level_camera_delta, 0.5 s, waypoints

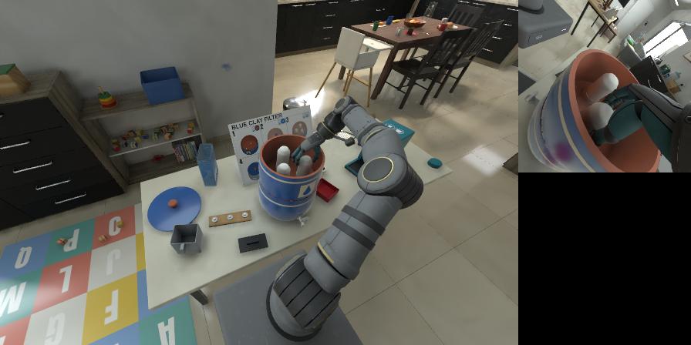R 168 520 522, -1 100 0, -97 -1 -22, 51, tips 13 7 105, 17 71 105, 4 71 105. Base. Head -25 48. Camera 780, 0 74 67, 100 0 0

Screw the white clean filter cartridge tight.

R500500499499497499494t500504500i500495500m500495500 B500500500
